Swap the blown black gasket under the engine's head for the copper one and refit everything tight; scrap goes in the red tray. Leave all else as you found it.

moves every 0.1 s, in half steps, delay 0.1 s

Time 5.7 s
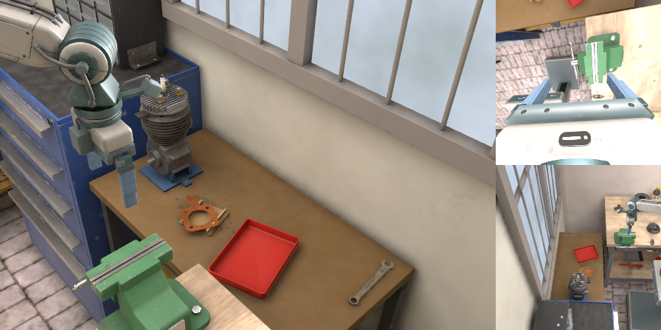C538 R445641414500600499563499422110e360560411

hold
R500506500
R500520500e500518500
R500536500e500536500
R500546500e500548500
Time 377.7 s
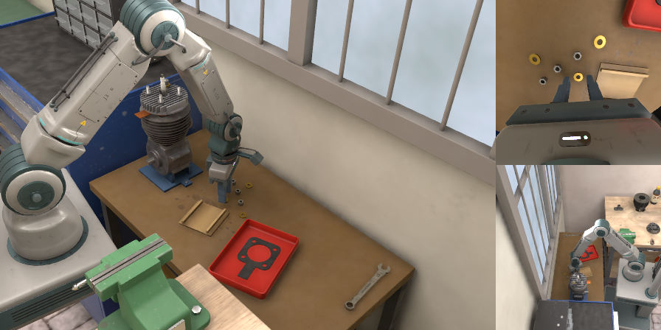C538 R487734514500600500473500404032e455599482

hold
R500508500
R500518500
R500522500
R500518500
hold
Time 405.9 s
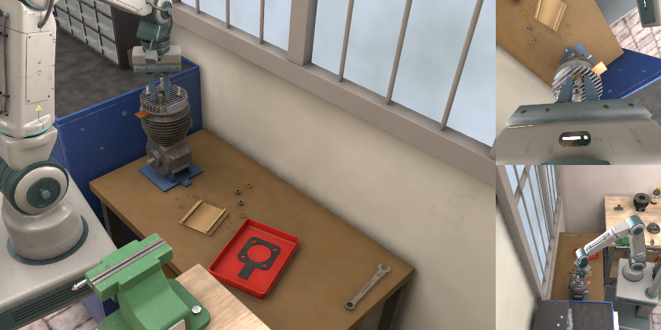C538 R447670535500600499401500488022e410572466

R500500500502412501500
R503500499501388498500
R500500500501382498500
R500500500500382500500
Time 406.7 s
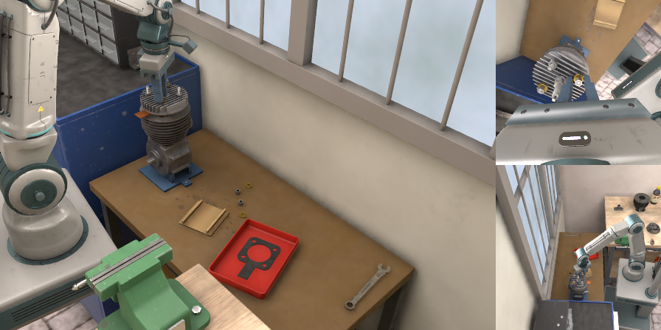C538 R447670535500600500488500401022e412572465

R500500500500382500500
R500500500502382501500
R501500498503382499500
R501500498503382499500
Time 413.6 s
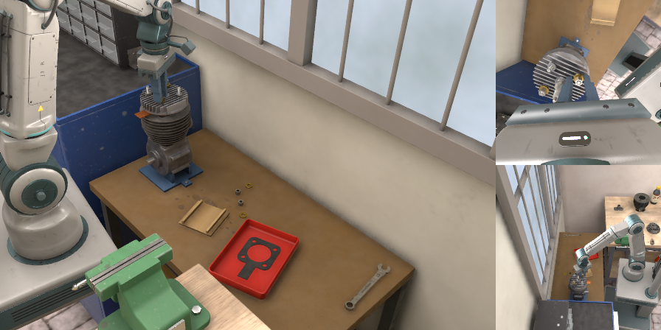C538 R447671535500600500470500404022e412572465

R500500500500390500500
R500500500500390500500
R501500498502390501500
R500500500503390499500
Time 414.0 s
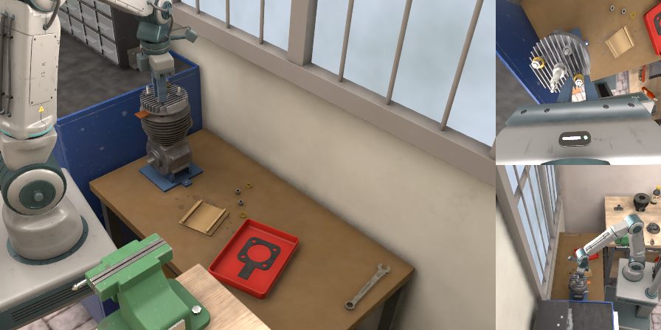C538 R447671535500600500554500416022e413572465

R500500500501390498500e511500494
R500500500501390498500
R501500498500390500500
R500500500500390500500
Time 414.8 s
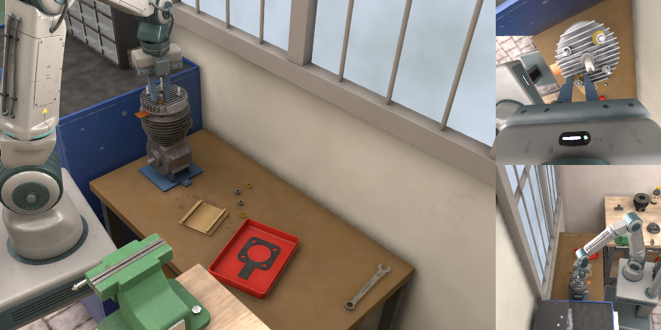C538 R447671535500600500590500544022e416572463

R500500500500390500500
R500500500501390498500e519504490
R500500500503390499500
R501498498502390501500
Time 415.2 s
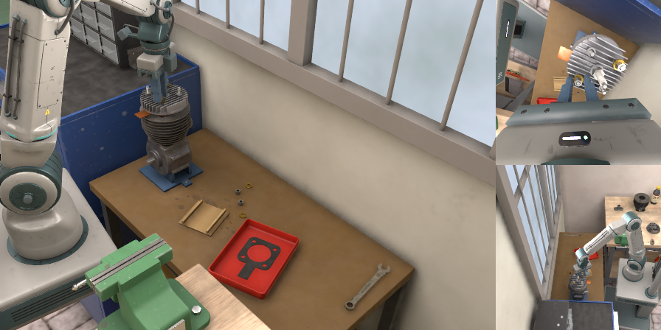C538 R447671535500600499524501597022e419573461

R500500500500390500500
R500500500500390500500
R500500500502398501500
R500500500502434501500
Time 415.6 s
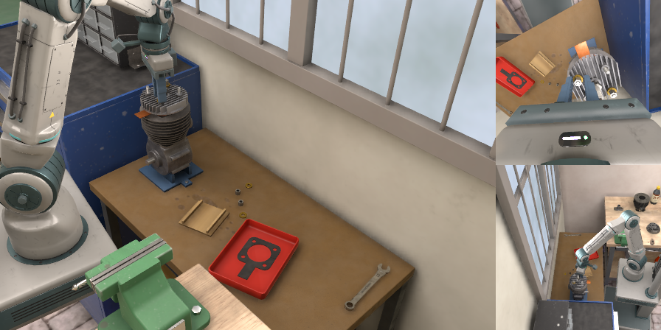C538 R447671535500600499449500586022e424574459

R500500500
R498500499500496500500
R500500500500500500478
hold
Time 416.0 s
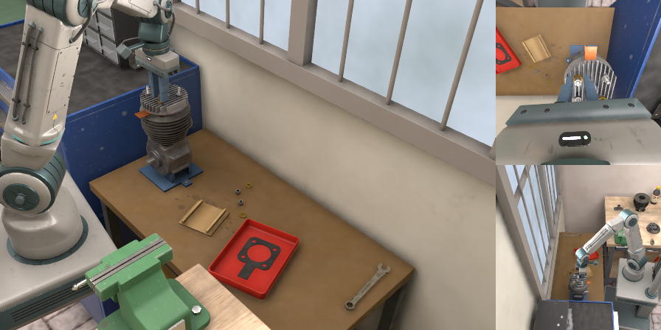C538 R447671535500600500426500568022e426575458

hold
hold
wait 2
R500500500500544500500
R499500502500586500500
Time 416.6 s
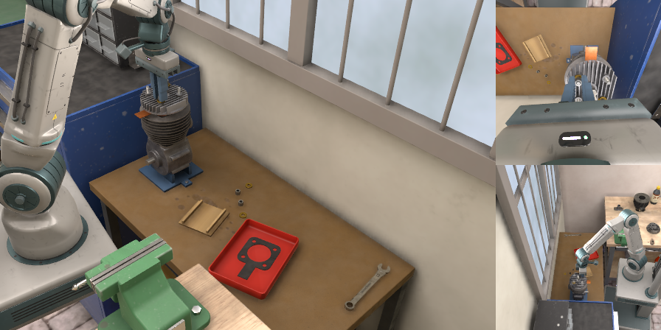C538 R447671535500600500426500568012e426575458

R500500500500608500500
R500500500500610500500
R500500500498610499500
R500500500497610501500
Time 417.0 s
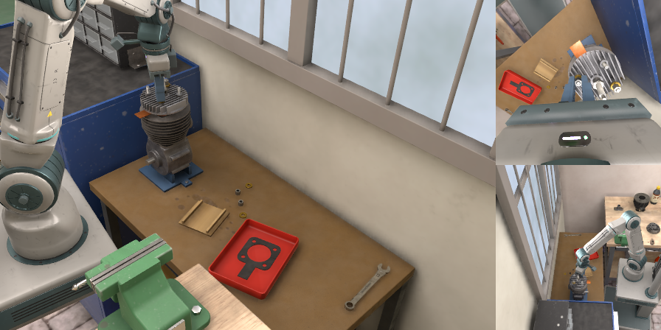C538 R447671535500600500484500599012e420573460

R500500500499610502500
R500500500500610500500
R500500500498610499500
R500500500497610501500
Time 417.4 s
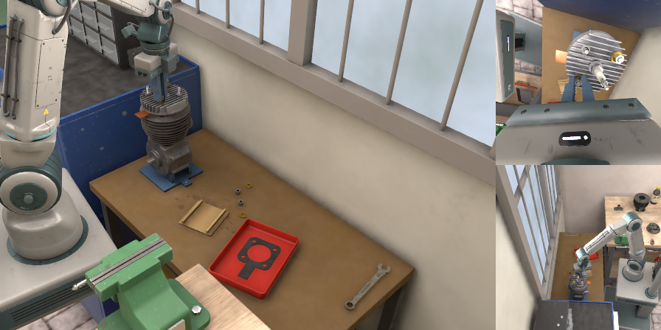C538 R447671535500600500558500581012e417572462

R500500500499610502500
R500500500499608502500
R500500500497608501500
R498500499497610501500
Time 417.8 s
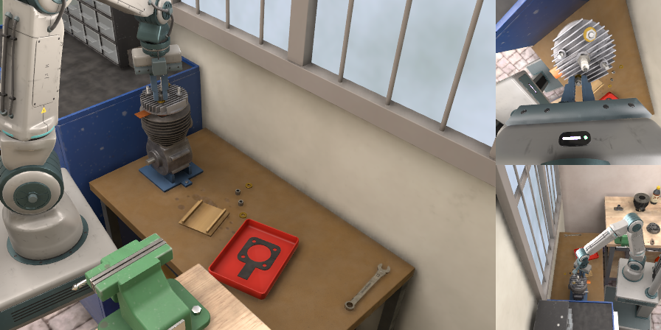C538 R447671535500600500596500527012e415572463

R498500499499610502500
R498500499499610502500
R498500499499610502500
R498500499499610502500
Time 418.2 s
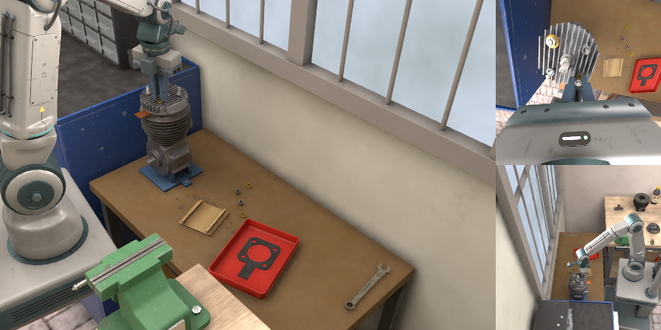C538 R447671535501600500583500444012e413572464

R498500499499610502500
R498500499499610502500
R498500499499610502500
R498500499499610502500
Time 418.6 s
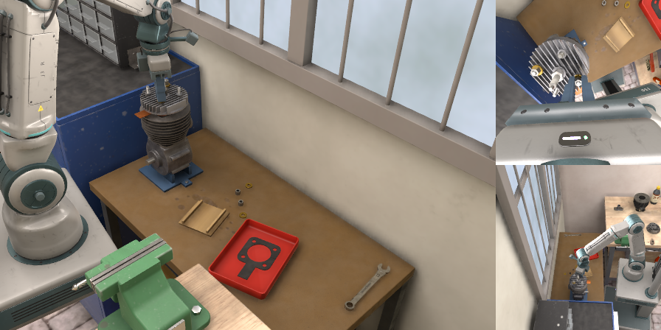C538 R447671535501600500529500404012e412572465

R497500501499610502500
R497500501501610503500
R497500501501610503500
R497500501499610502500
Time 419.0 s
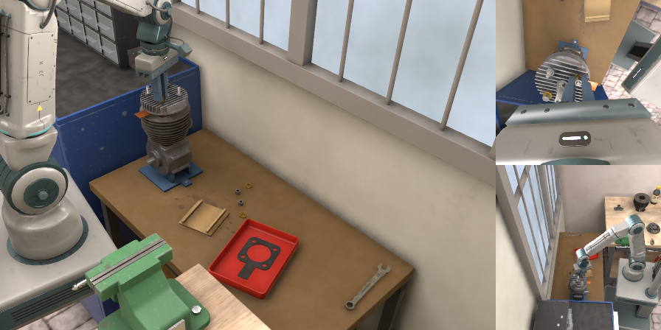C538 R447671535501600500446500416012e410572465

R497500501499610502500
R499500502499602502510
R499500502499566502500
R499500502500528500500
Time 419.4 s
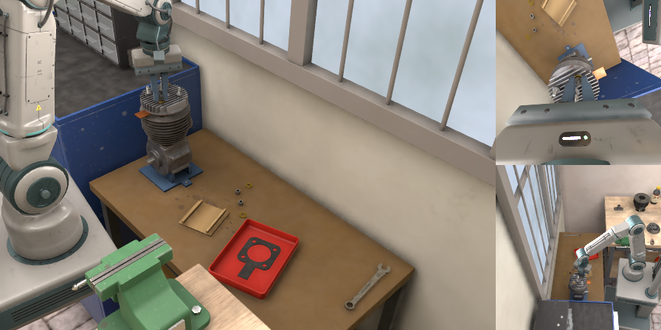C538 R447671535500600500403500476020e410572466

hold
R501500498500492500500
R501500498500452500500
R500500500500412500500e511502494
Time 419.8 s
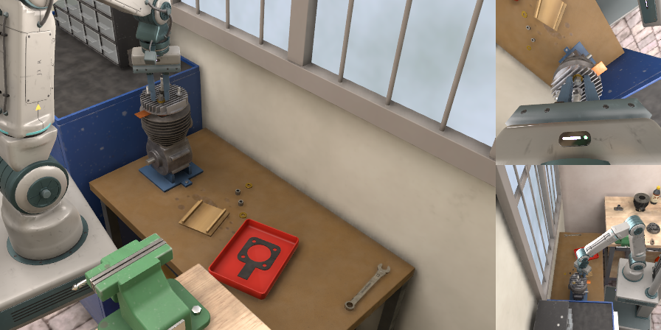C538 R447671535500600500401500487022e409572466

R500500500502388501500
R502500501502384501500
R500500500500382500500
R498500499500382500500
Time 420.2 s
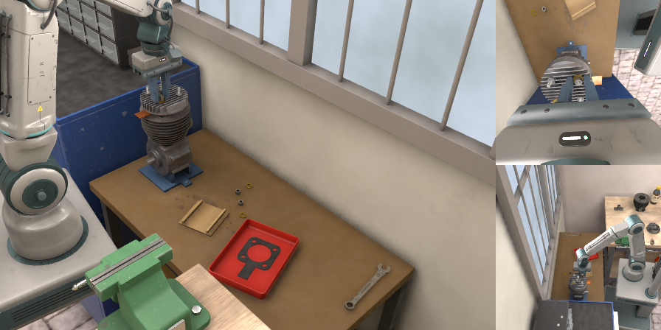C538 R447671535500600500432500426022e411572465

R501500498500382500500
R500500500502384501500
R500500500503384499500
R500500500501382498500
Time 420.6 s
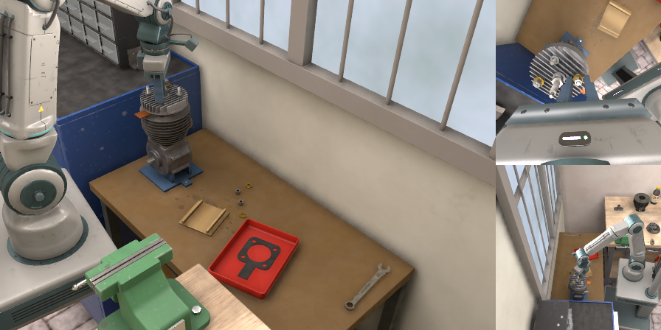C538 R447671535500600500509500400022e412572465

R500498500501382498500
R500500500500384500500
R500500500500384500500
R500500500500382500500
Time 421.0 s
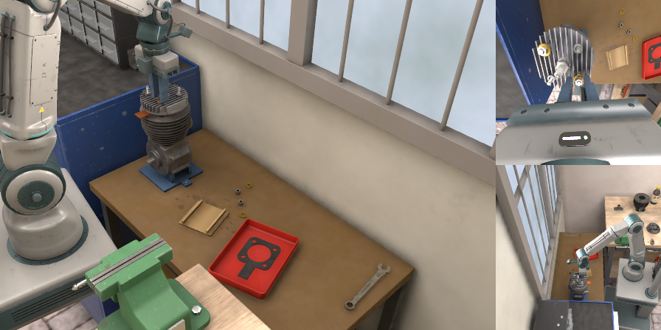C538 R447671535500600500579500438022e413572464

R500500500500382500500
R501500498500382500500
R500500500502382501500e514500491
R500500500502384501500
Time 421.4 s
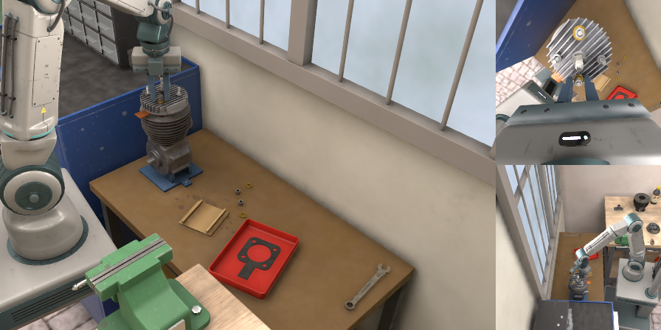C538 R447671535500600500599500517022e415572463

R501500498500384500500
R498500499501382498500
R500500500503382499500
R500500500502384501500
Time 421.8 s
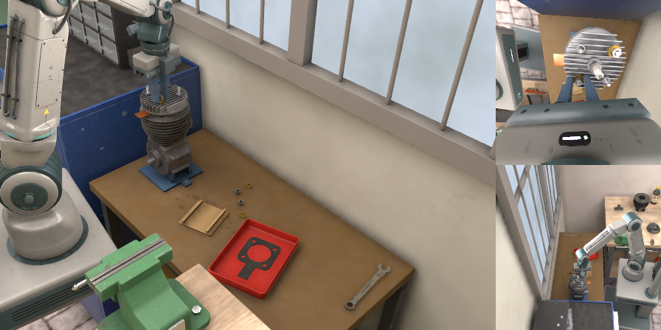C538 R447671535500600500555500584022e417573462

R500500500500384500500
R500500500500382500500e526506489
R501500498501382498500
R503500499502390501500
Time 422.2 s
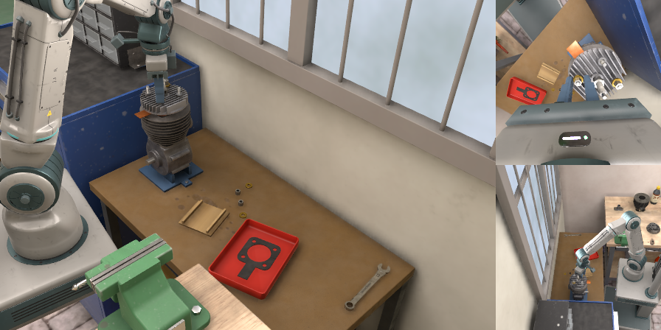C538 R447671535500600499475501597022e421573460

R500498500502430501500
R499500502500472500500
R498500499
R498500499500500500478
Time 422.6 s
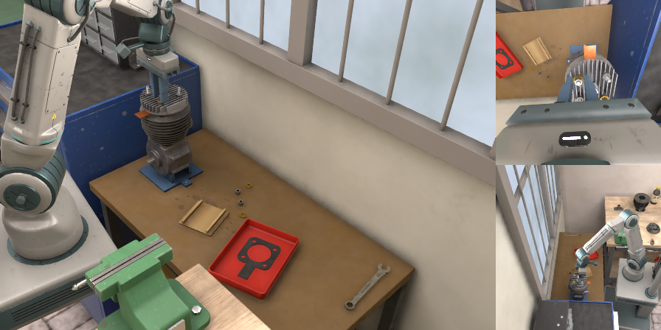C538 R447671535500600500430500572022e425574459

hold
hold
hold
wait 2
R499500502500546500500
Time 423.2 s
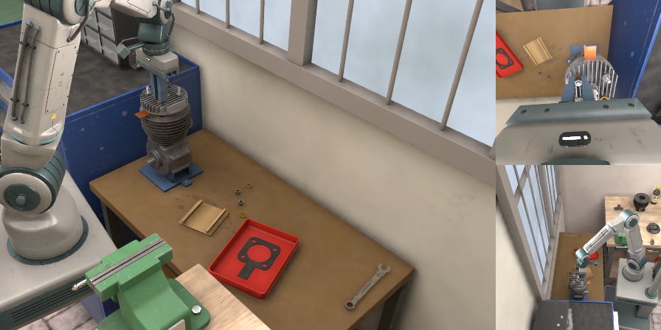C538 R447671535500600500430500572012e425574459

R499500502500592500500
R499500502500616500500
R500500500500616500500
R500500500499616502500
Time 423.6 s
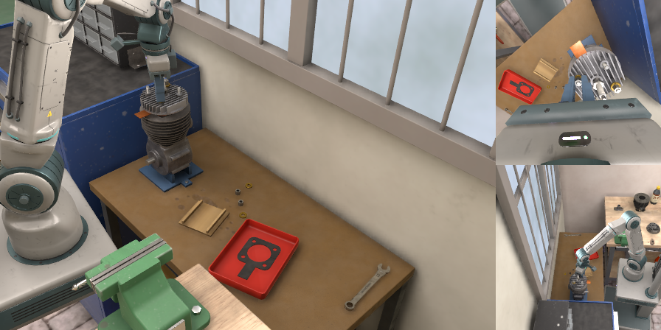C538 R447671535500600500484500599012e421573460

R500500500499618502500
R500500500497618501500
R500500500497618501500
R500500500499618502500
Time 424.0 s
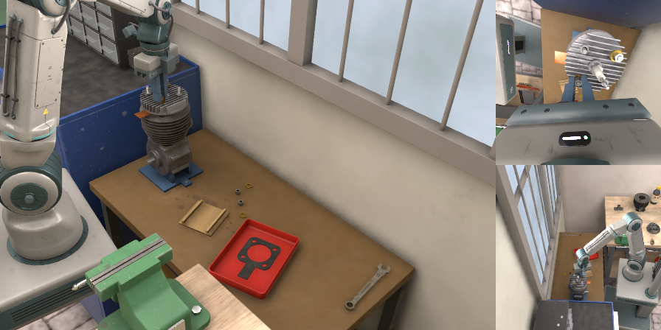C538 R447671535500600500562500579012e417573462

R500500500499618502500
R500500500499616502500
R498500499499616502500
R498500499499618502500
